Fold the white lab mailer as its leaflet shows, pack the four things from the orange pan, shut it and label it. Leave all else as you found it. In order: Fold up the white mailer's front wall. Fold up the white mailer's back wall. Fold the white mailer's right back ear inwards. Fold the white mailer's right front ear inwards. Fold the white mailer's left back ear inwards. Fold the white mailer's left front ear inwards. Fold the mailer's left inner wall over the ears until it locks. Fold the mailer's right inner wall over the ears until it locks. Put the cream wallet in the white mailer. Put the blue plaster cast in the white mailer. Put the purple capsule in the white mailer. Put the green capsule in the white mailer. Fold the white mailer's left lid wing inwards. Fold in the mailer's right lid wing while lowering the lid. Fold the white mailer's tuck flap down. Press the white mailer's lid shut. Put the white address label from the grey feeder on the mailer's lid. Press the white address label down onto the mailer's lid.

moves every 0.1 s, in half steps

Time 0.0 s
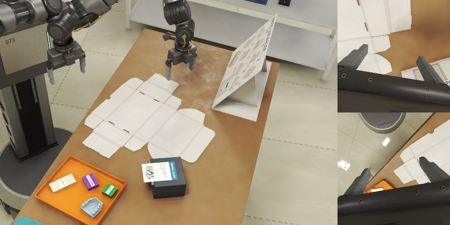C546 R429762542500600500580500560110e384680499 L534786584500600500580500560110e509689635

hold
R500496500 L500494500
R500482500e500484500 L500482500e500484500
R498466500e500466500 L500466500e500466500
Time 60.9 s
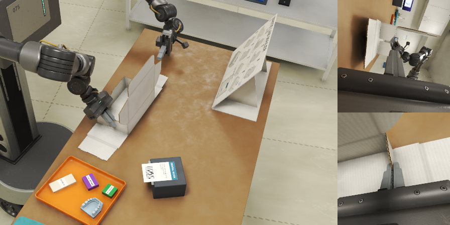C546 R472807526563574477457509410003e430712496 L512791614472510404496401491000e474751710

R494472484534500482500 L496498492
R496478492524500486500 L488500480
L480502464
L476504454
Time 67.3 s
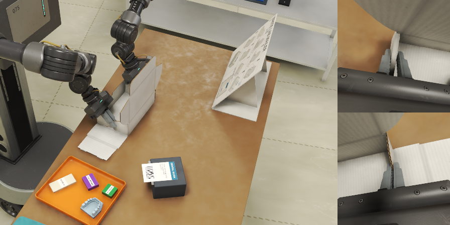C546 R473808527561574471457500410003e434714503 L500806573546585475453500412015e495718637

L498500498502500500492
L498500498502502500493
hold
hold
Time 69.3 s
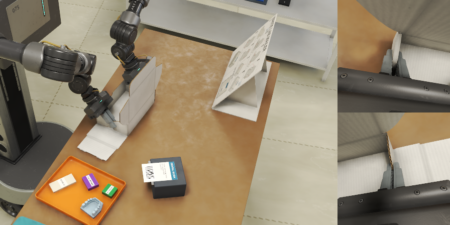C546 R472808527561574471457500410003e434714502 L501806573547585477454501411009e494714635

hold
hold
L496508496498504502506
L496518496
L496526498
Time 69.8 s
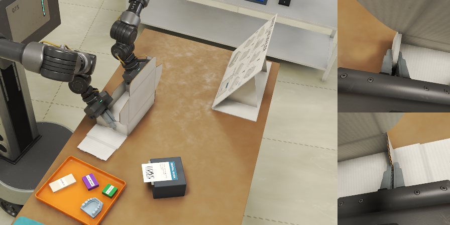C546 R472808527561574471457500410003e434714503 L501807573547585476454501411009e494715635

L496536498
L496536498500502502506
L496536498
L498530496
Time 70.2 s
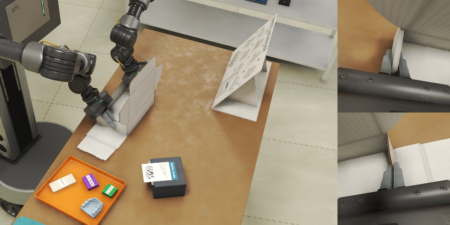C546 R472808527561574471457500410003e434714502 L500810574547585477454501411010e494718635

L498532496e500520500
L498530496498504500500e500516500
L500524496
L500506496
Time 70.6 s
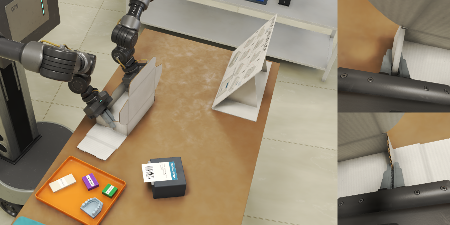C546 R472808527560574471456500410003e434714503 L500812574545587478454501411010e494718634

L502488496
L502484494
hold
hold
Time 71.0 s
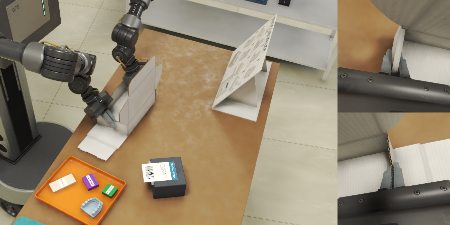C546 R473808527561573471457501410003e434714502 L501810574545586478454502411010e494717634

L496496496
R502506502500500504500
hold
hold
R500504502500500504515 L498496494496504498490
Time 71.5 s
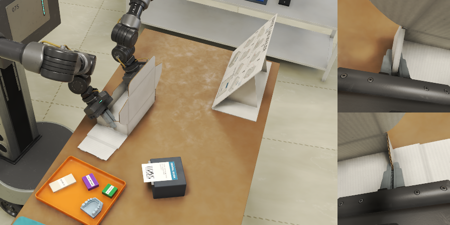C546 R473808527561573471457501410003e434714502 L500810574545586478454502411010e494716634

hold
hold
L496496496
R502502498
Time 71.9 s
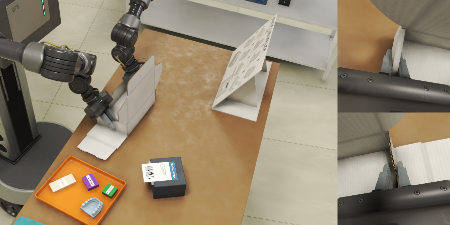C546 R472808527560574471457500410018e434714502 L501810573547585477453502412009e494717634

hold
R488480506e506480518
R464444520e511424558
R452416520506500498495e500390550 L500498502498500500500
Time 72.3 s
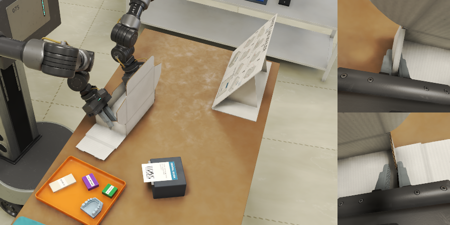C546 R470804528560575472457500410018e434708506 L500810573546586476452501412009e494717635

R456402504516496496500e466388478
R470422482528494496493e429422383
R484454464540490496500e392482315
R494478456546488494500
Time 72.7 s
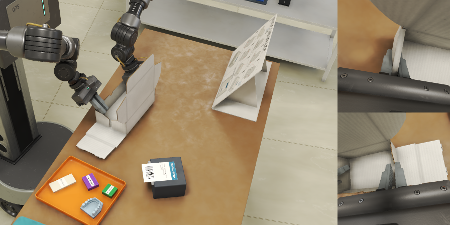C546 R463789527563577487461517409008e423692490 L500809574546585476453501412009e494717635

R496484452550488492500e324578284
R494480450552486490500e300588316
R494474448556484489492
R495470442562482489500
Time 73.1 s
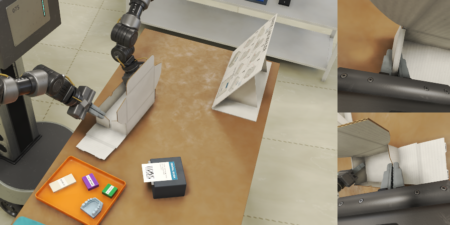C546 R462786517566573520470549418000e387708454 L500810573546585476453501412009e494717635

R493472438566482487500
R487480436568482487500
R481488438566482487500
R475494440566482487500
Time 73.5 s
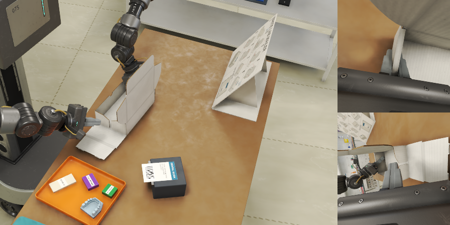C546 R460781505566550557483583446000e359722445 L500810573546585476453501412009e494717635

R469500442566484489500e454556498
R465504440566484489500
R468506448556486491500 L500502500494500502500
R480510468532490494500 L500502502482500510500
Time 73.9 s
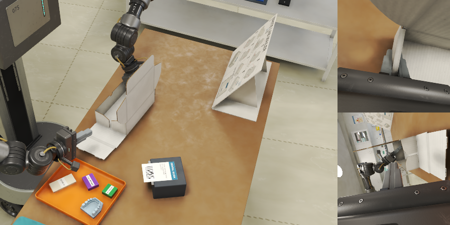C546 R453782494560515578494599486000e353734445 L500810573546585475453500412009e495717636

R494508490 L500504506470500516500
R502506504502500498500 L504502510464500518500
R500508506 L504502510462500518500e505540622
R500508502 L502500506464500518500e497538612
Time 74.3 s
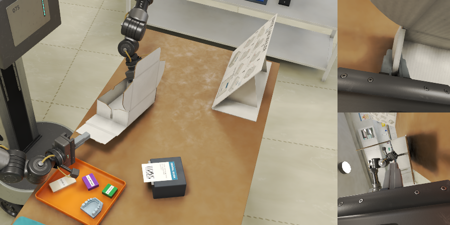C546 R452783493559510580495599491000e354738445 L501810574536582457455475414009e497724657

R502510504 L502500504470500514500
R512512522 L502500502482500506500
R522510542 L502500502492500502500
R528510550
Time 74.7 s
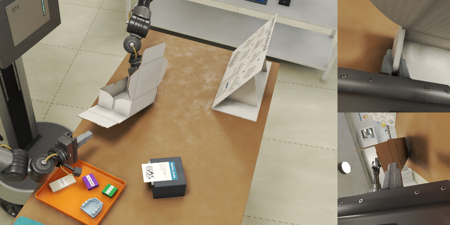C546 R455785497559510580495599491000e357739446 L501810575531578446457461419009e496728668

R526510550
R526510550
R526508550
R526510550500498500500
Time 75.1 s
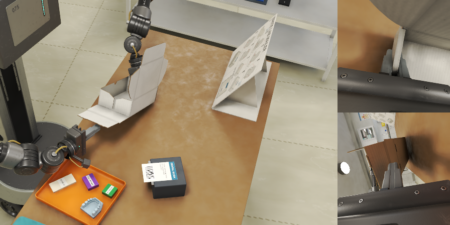C546 R460787508559510580496599491000e363742448 L501810575531578446457461419009e496728669

R524506542496500502500
R516492524490504504500 L500500500504502496500
R508482508484508506500 L500500498508502494500
R504486500482510508500e498456490 L498500498510500494500
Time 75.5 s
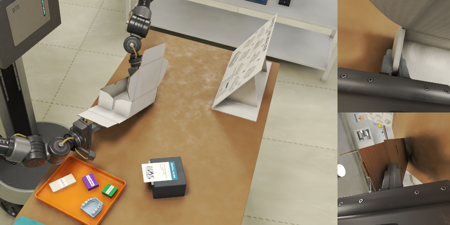C546 R463787513561516578493599485000e366740448 L501810575532579447456463418009e496728667

R504498498482510508500e498464492 L498500498510500494500
R504510498482508508500 L500500498512500492500
R504518498480508508500 L500500498514502492500
R504522500480508506500 L498500496516502490500
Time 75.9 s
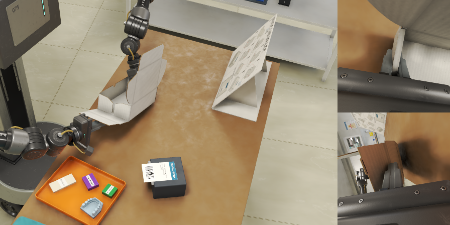C546 R464788513564530571486595473000e366734447 L501810575535581454455471415009e497725660

R506522500480508506500 L498500496516502490500
R506522504482508506500 L496500494518502490500
R508522504480508506500 L498500496518502490500
R508524506480510506500 L498500496520502490500
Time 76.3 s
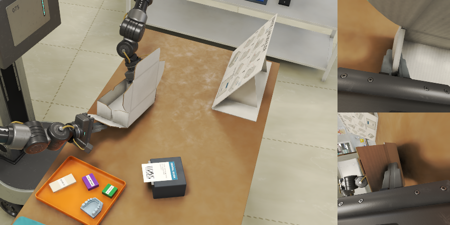C546 R465793513566541562481590461000e368732447 L501810574540584463454484413009e497721650

R510526506480510504500 L498500496518502488500
R510528510482508504500 L496500494518504488500
R510524508484508504500 L496500496516504490500
R508514504 L496500496510504494500
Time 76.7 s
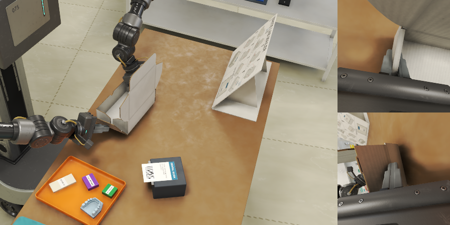C546 R466798514568551552475584451000e372732448 L501810573546585474454498411009e495719637

R504504502496502500500
R502500502
hold
R504498502500500500518
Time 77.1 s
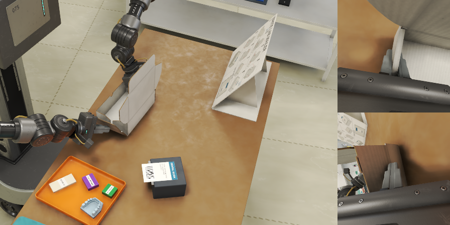C546 R467799514569552551475583449000e373732448 L500810573547585476454500411009e494718635

R508486502492506498500
R514470502482512494539e514478502
R518458506476514496500e526462504
R518456512472514500523e540450508
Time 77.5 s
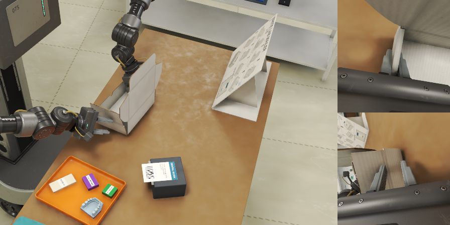C546 R469794515573555541473577443039e376728449 L500810573546585474453498412009e495719637

R520466520472510506500
R524478528472508508500
R526492536472504510500
R524506540472504510500
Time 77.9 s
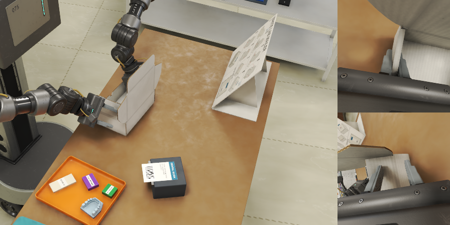C546 R473789520572565525467563430048e390718454 L500810573546585475453499412009e495718636

R520516540474502512503
R514524536474500514500
R508528528478500512500
R502532522480500510500
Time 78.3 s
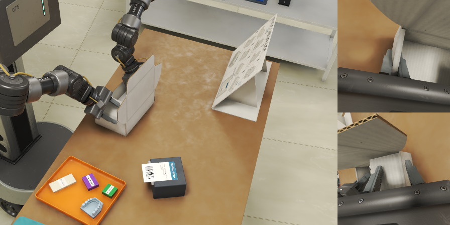C546 R476793527567573511462547420050e407712466 L500810573546585475453500412009e495718636

R496534516480500512500e561480561
R496530512476500516500e565470573
R498526506472502518500
R498524504470502518494
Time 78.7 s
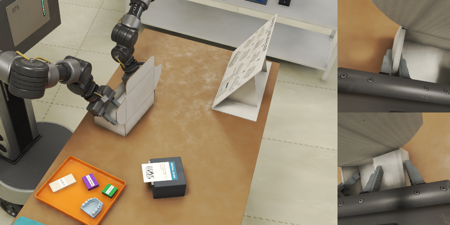C546 R476798529561579498458530414051e419707479 L500811573545586475452500412009e495718636

R496528500470500518500
R496532496470500518486
R494534492470502516500
R494536492472502516500
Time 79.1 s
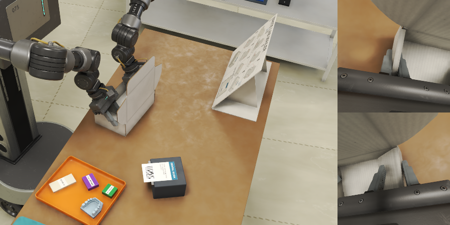C546 R476803528552583480456506411037e429705495 L500811573545586476453500412009e495718636

R496528494482500512500
R496514494492500506488
R494504490486502508500
R492502490476502514490
